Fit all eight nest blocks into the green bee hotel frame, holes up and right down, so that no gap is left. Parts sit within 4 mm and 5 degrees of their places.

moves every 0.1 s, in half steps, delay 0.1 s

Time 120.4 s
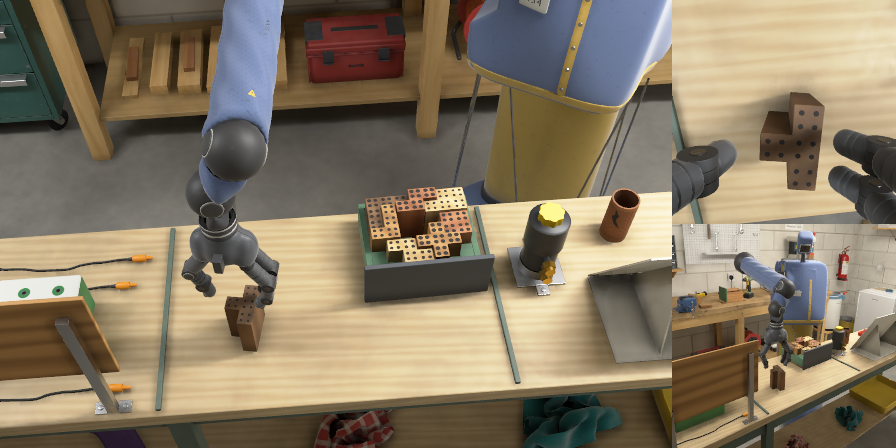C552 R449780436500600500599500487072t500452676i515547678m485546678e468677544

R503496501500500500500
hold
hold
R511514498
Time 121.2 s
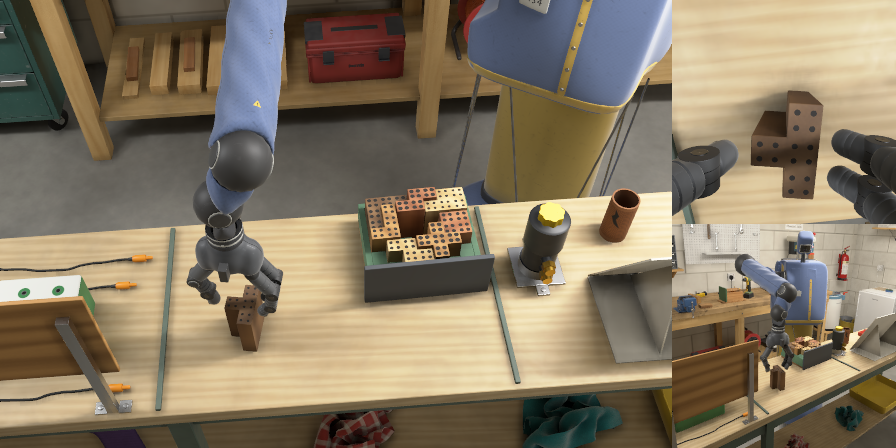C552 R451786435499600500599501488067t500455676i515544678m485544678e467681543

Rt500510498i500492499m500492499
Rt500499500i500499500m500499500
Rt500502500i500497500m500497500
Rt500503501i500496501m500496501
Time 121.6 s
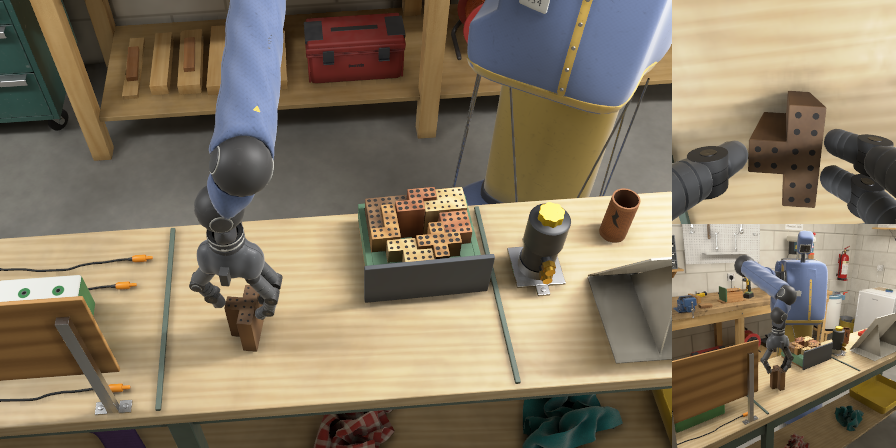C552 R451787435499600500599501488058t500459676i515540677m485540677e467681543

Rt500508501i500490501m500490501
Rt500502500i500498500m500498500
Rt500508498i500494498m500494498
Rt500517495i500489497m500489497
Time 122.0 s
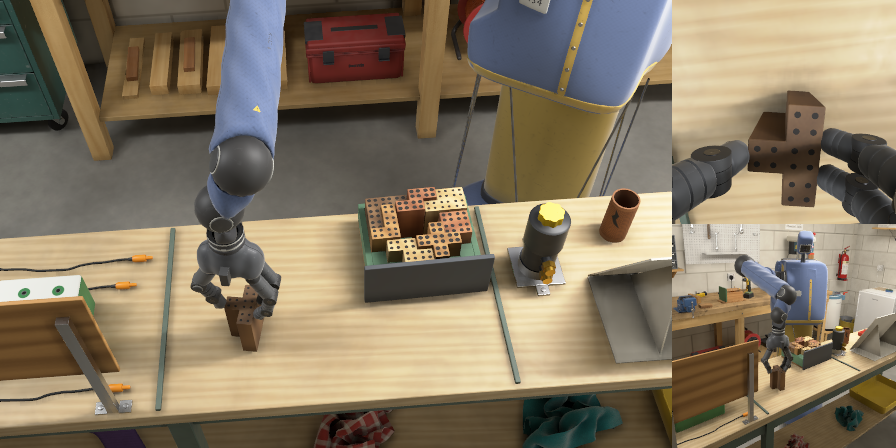C552 R451787435499600500599501488052t500462677i515537678m485537678e467681543

Rt500521494i500485496m500485496
R504490502
R504482502t500521494i500483496m500482496
R503468501
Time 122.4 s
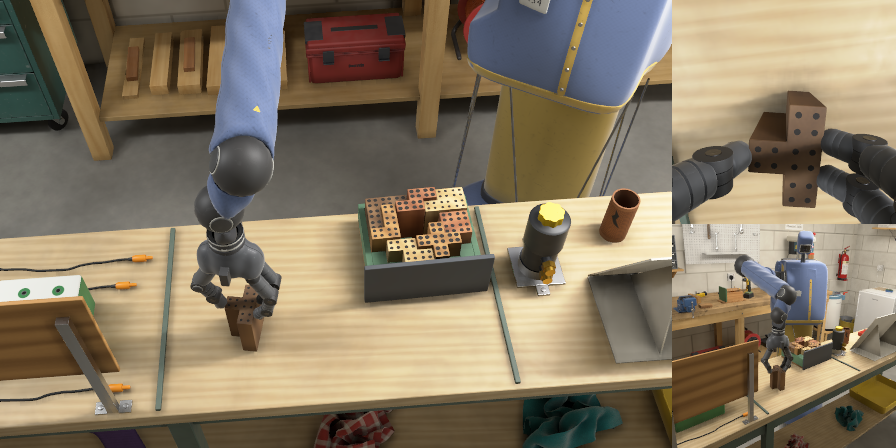C552 R451787435499600500599501488049t500464676i515536678m485536678e467681543

R503462501e513486491
R503472501m500483496
hold
hold
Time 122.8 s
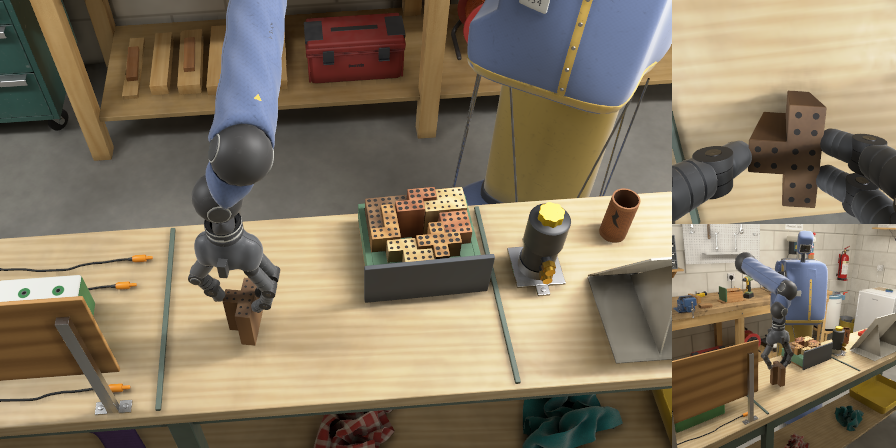C552 R451781435499600500599501488049t500464676i515536678m485536678e468677543

hold
R504474502
R509446503500498500500e519468497
R521418510500490500500e527440504
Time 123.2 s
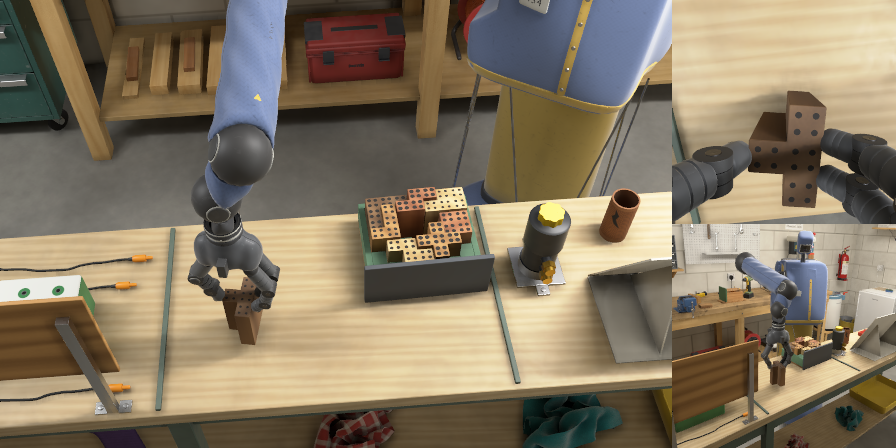C552 R451778435500600500599500488049t500464676i515536678m485536678e470673544

R538400518500480500500e525432512
R560406530500466500500e514436529
R577428540502454499500e506444539
R586454547502446499500e499454539
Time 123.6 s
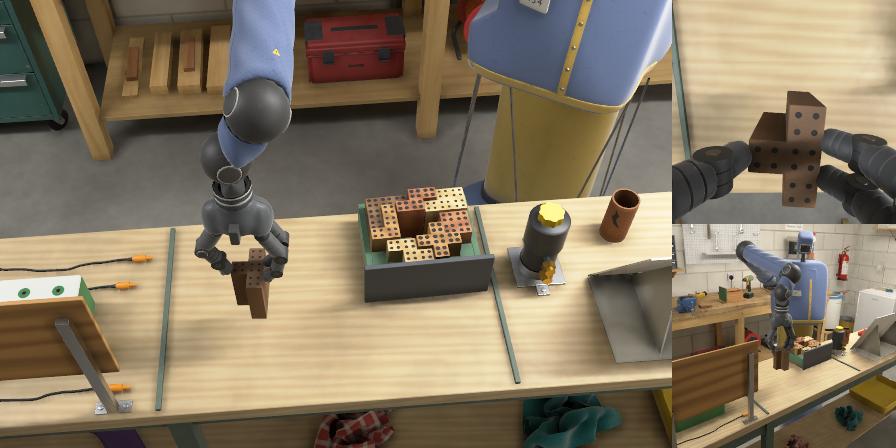C552 R461760440499600499600501508049t500464676i515536678m485536678e472657552

R593472547502444499500e495466537
R596486547502444499500e496472534
R594492548502444499500e498474530
R595492550502444499500e499476527
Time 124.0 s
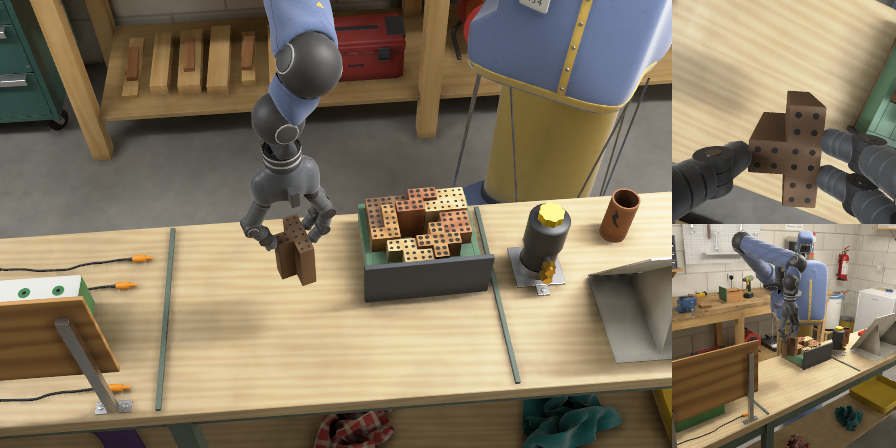C552 R480755451499600499587501548049t500464676i515536678m485536678e471649561

R595492550501444497500e501478523
R596492547501444497500e503478519
R597494549502444499500e505480516
R596492547502444499500e509480513
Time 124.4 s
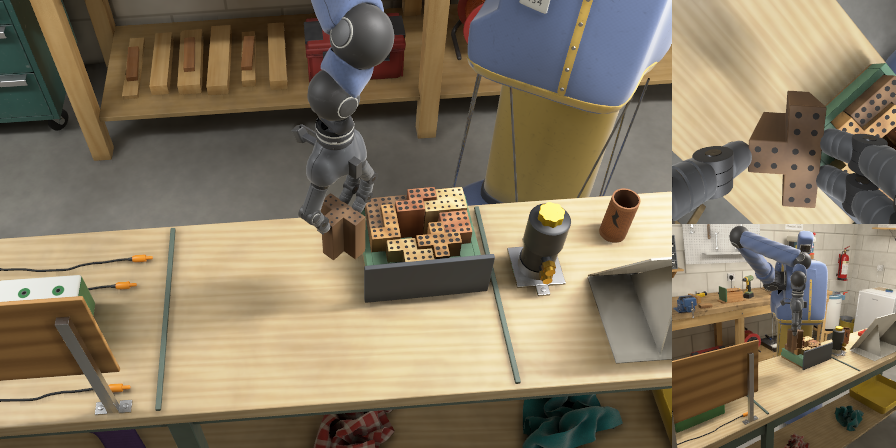C552 R500754462499600499560501580049t500464676i515536678m485536678e472642567

R596492547503442498500e507486510
R595492550503442498500e500494507
R594494548501444497500
R593500547501446497500
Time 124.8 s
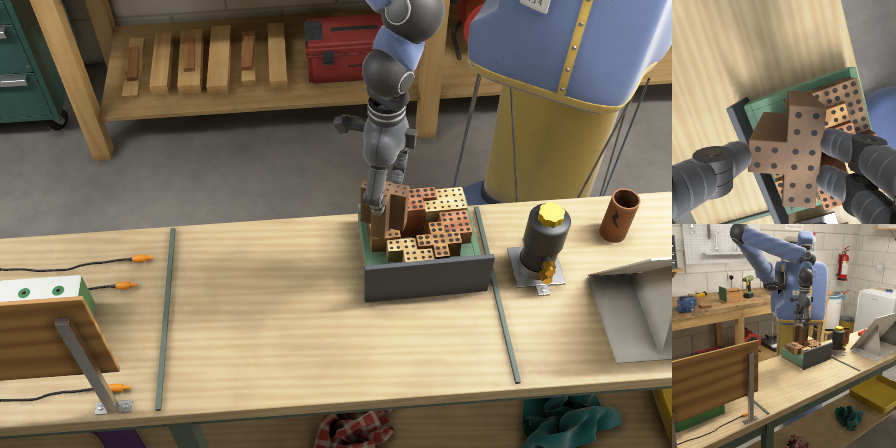C552 R520753473499600500520500598049t500464676i515536678m485536678e474639570

R582510542502452499500
R553526525502470499500
R525536510501488497500
R508526502501496497500
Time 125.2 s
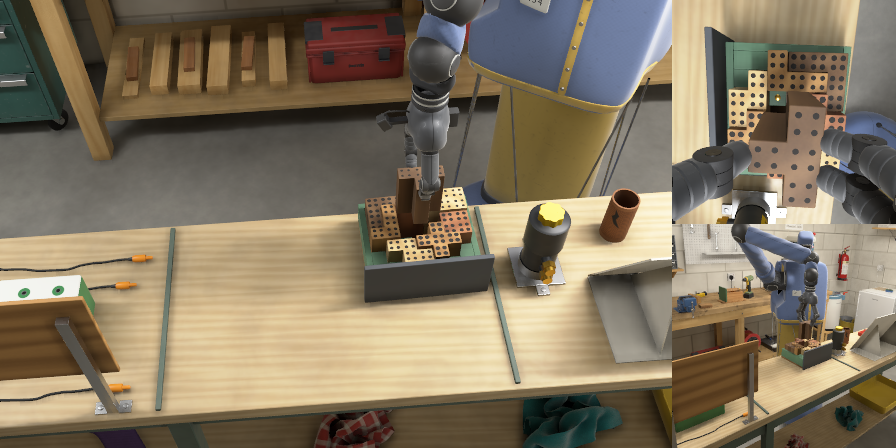C552 R534757480499600500491500600049t500464676i515536678m485536678e475639567

Re498504497
hold
hold
hold
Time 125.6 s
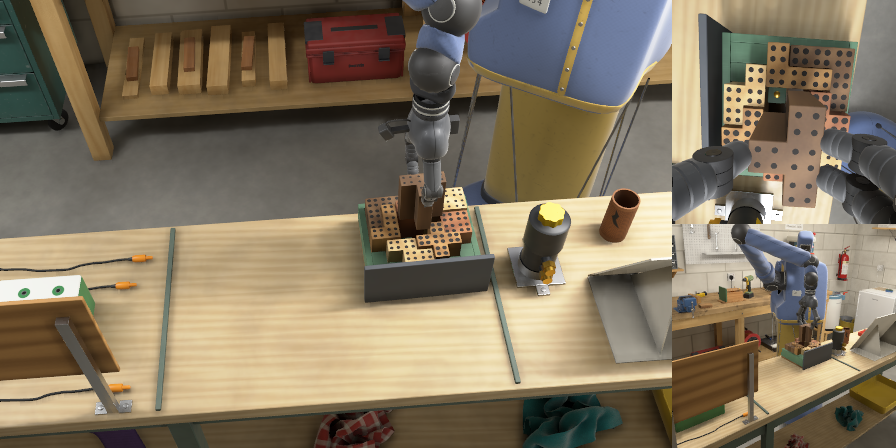C552 R534759480500600500490500600049t500464676i515536678m485536678e475639567

hold
R500498500
hold
hold
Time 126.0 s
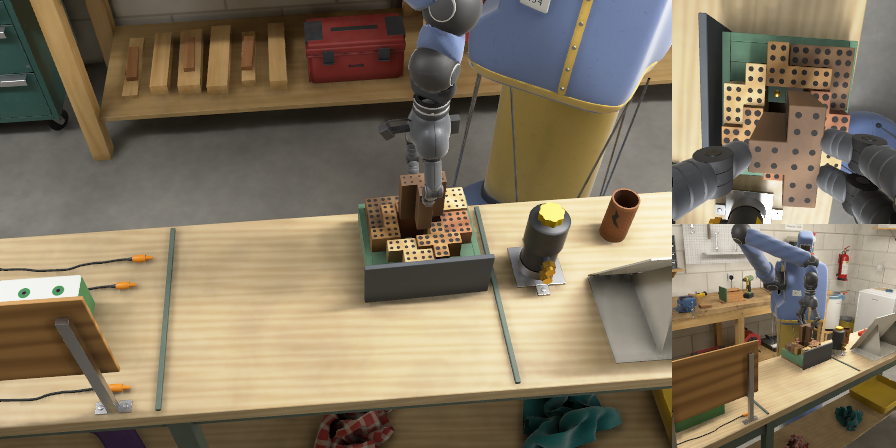C552 R534760480501600500490500600049t500464676i515536678m485536678e475639567

R503496501
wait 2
R503500501
R504504502
R504506502501500502500
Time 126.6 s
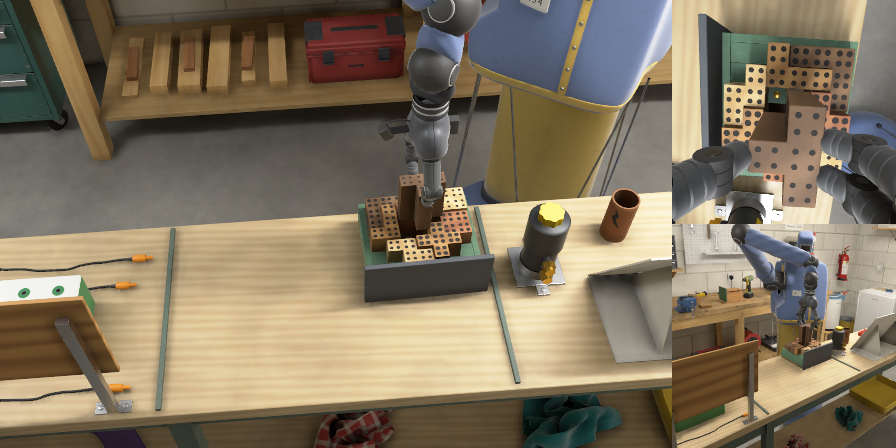C552 R534760480501600500490500600049t500464676i515536678m485536678e475640567

R504506502
R503506501
R503508501
R503508501
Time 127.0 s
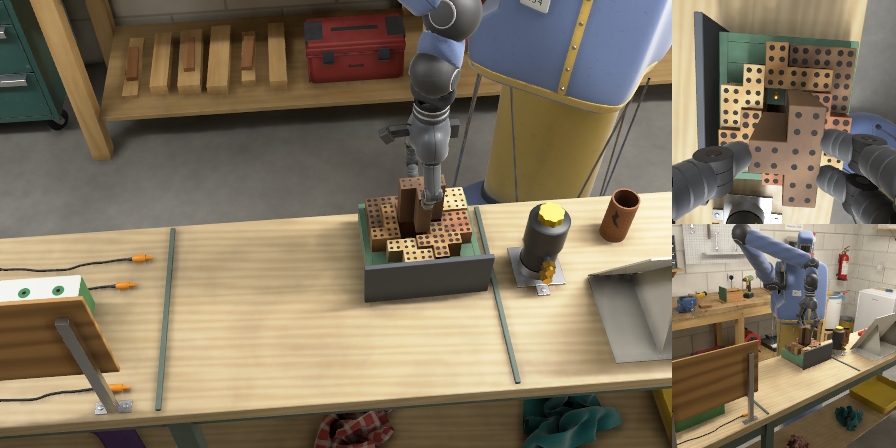C552 R534763480500600501490499600049t500464676i515536678m485536678e475641565

R504508502
R504508502498500501500
R503508501
R503506501
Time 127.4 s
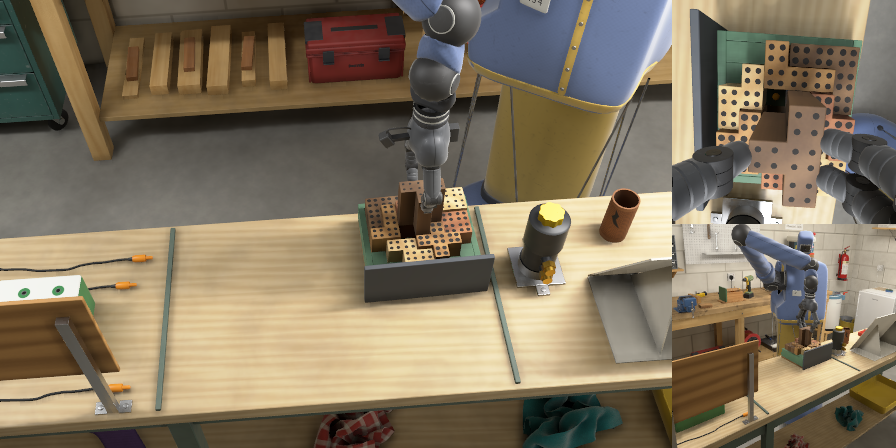C552 R534765480500600500490500600049t500464676i515536678m485536678e474642565

R503506501
R503508501
R504508502
R504506502
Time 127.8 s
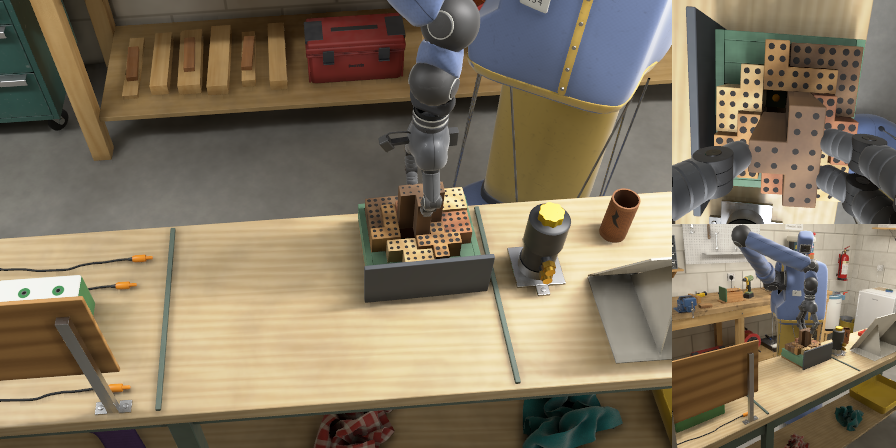C552 R534767480500600500490500600049t500464676i515536678m485536678e474643564

R503506501
R503508501
R503508501
R503506501
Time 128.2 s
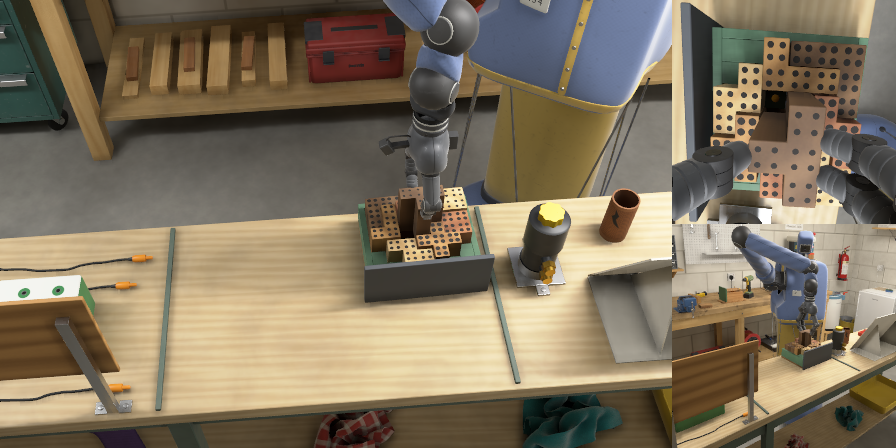C552 R534770480500600500490500600049t500464676i515536678m485536678e473645563

R503506501
R503508501
R503508501
R501508502e499506496
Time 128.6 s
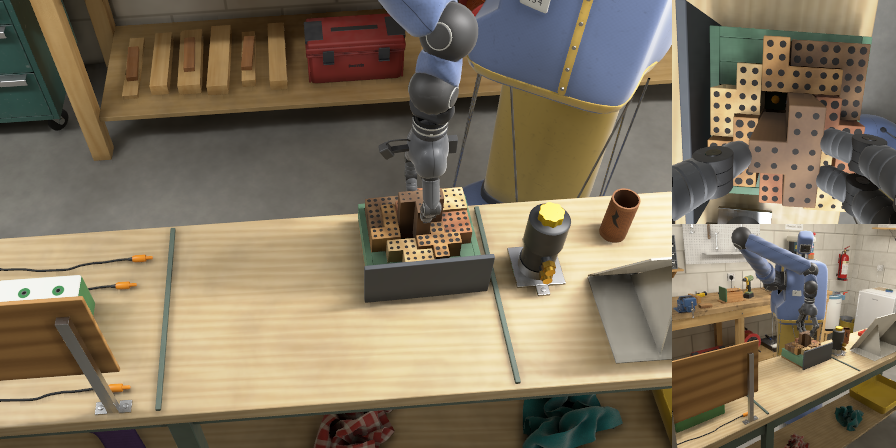C552 R534772480500600500490500600049t500464676i515536678m485536678e473646562

R501506502e501504497
R503506501
R504506499
R503504501
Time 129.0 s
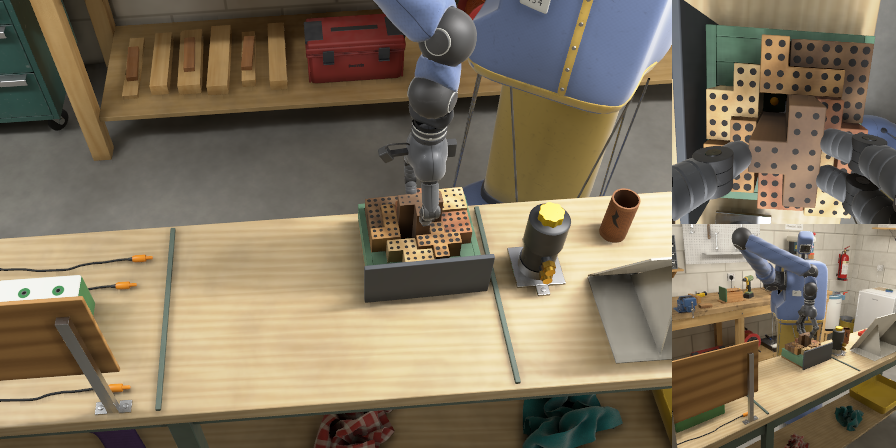C552 R534774480500600500490500600049t500464676i515536678m485536678e473647561

R503500501
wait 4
R504496502
hold
hold
hold
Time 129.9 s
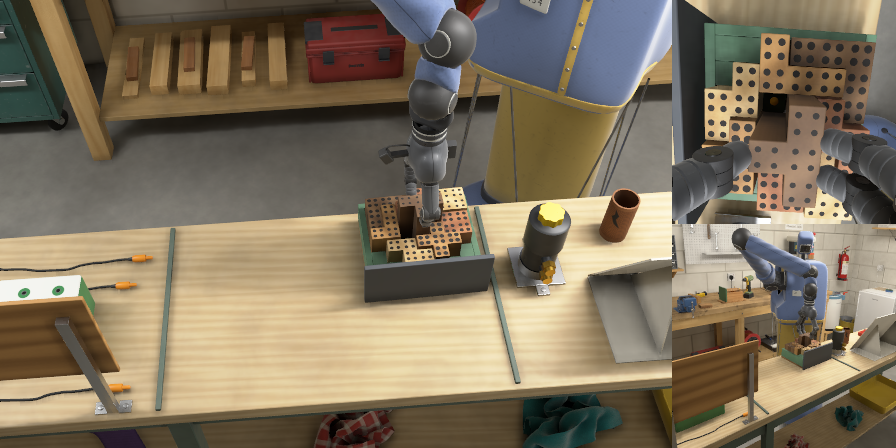C552 R534775480500600500490500600049t500464676i515536678m485536678e473647561

R503516501
R503534501502502499500
R503536501
R503526501500500500500
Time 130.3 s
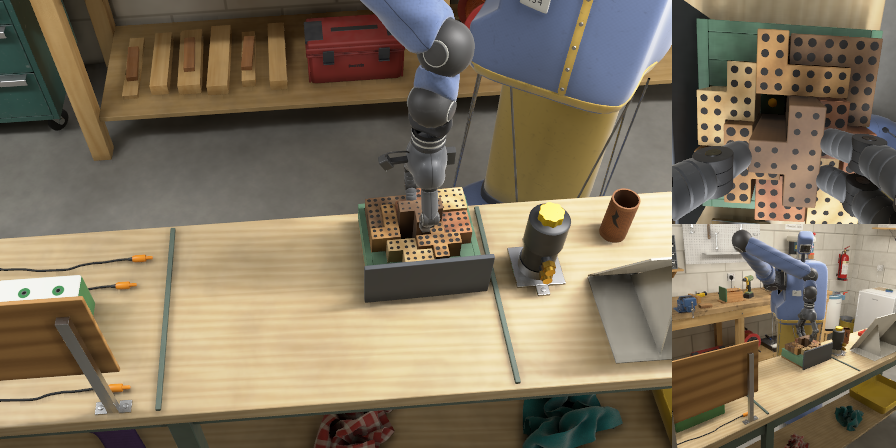C552 R534780480500600501491499600049t500464676i515536678m485536678e472650559

R504510502
R504500502
hold
hold
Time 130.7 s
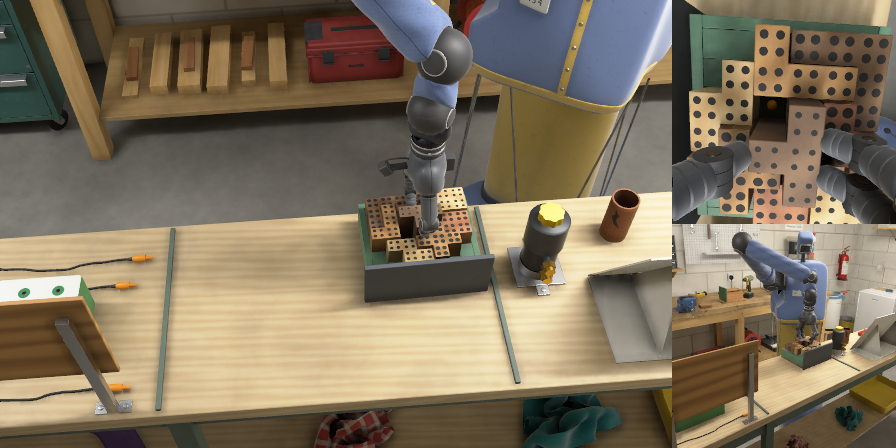C552 R534782480500600501491499600049t500464676i515536678m485536678e471652558

Rt500516496i500487497m500487497
R503498501t500505499i500496499m500496499
Rt500499500i500501500m500501500
Rt500498500i500502500m500502500
Rt500497500i500503500m500503500
Rt500497500i500504500m500504500
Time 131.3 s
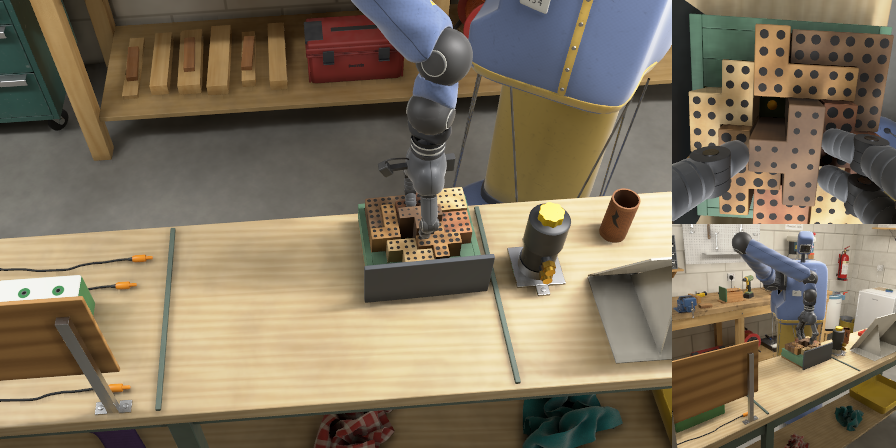C552 R534783480500600501491499600053t500462676i515538678m485538678e471652558

Rt500496500i500503500
hold
Ri500501500
hold
Rt500499500
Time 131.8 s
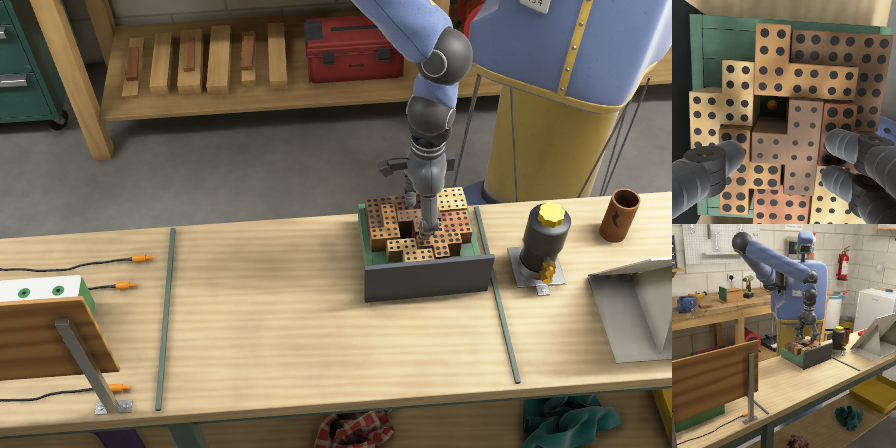C552 R534782480500600501491499600061t500457676i515541678m485541678e471652558

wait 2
R501472502e504484509
R502444503e507468522
R505414511e507458536
R509400521e506454546
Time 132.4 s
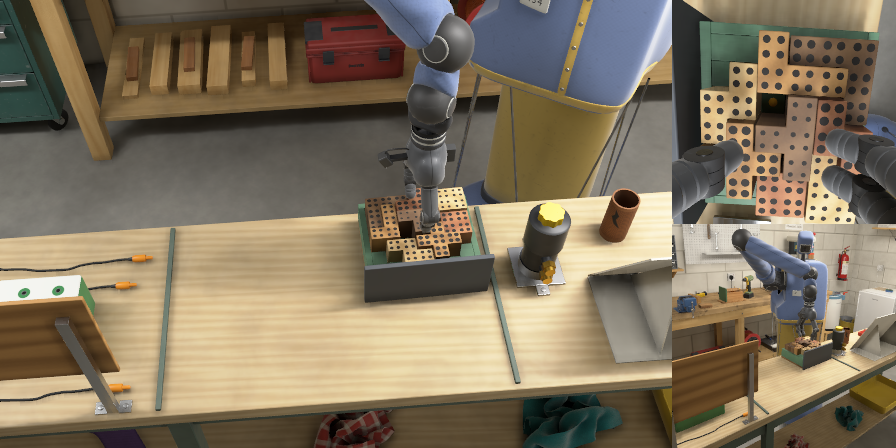C552 R534772481500600501491499600061t500457676i515541678m485541678e473645563

R511400531e505452552
R512412540e504458553
R515428545e500466550
R515440548
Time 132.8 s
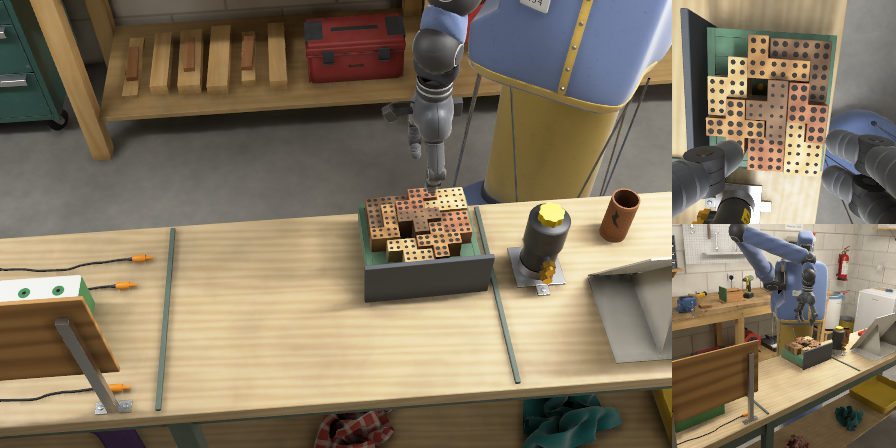C552 R536753490500600500491500600061t500457676i515541678m485541678e474635575

R512452544
R513464537
R509480521
hold
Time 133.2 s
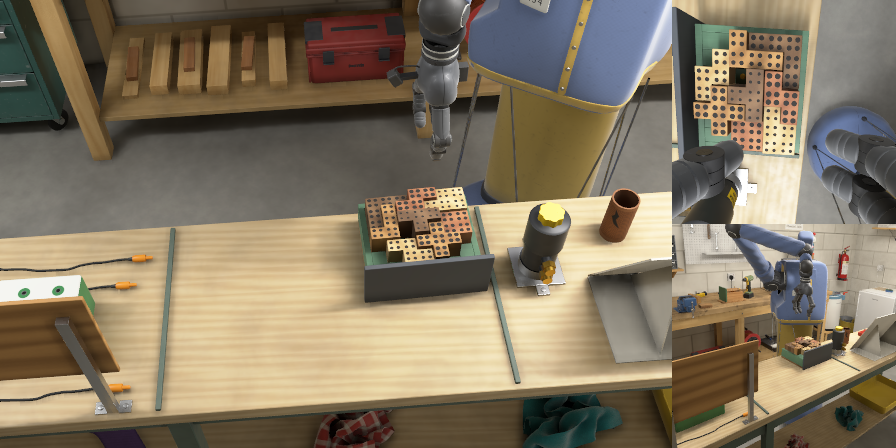C552 R538745497500600500491500600061t500457676i515541678m485541678e473632582

R503498501
hold
hold
hold
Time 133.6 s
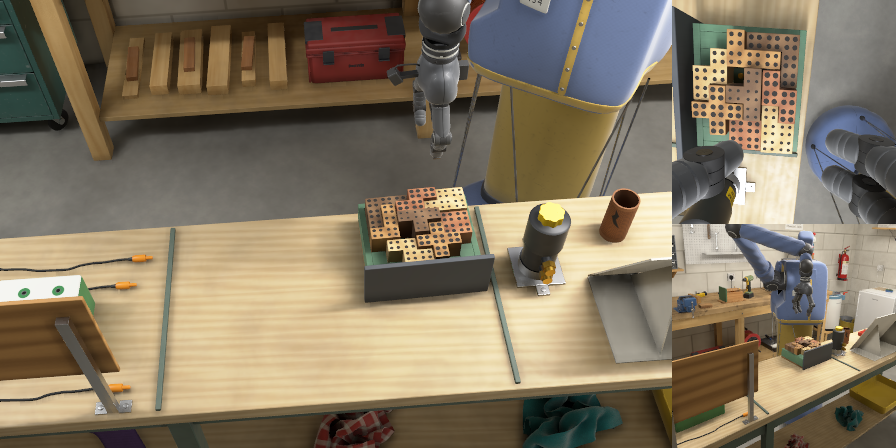C552 R538745497500600501491499600061t500457676i515541678m485541678e473632582

hold
hold
hold
hold
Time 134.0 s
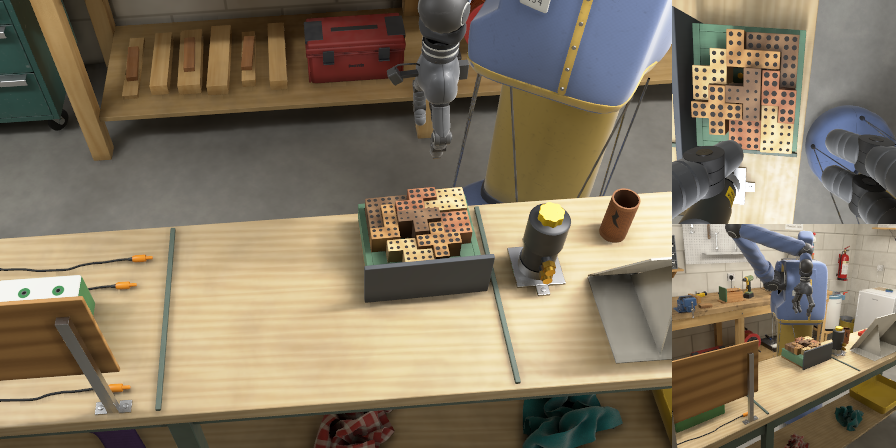C552 R538745497500600501491499600061t500457676i515541678m485541678e473632582

hold
hold
hold
hold
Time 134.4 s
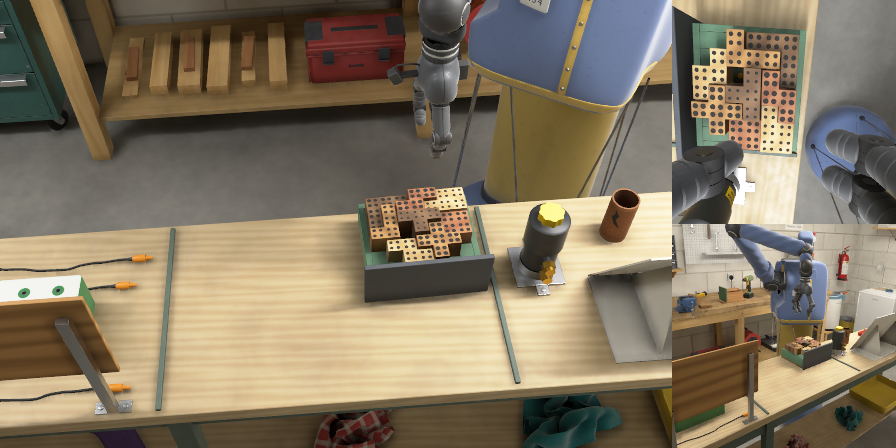C552 R538745497500600501491499600061t500457676i515541678m485541678e473632582

done
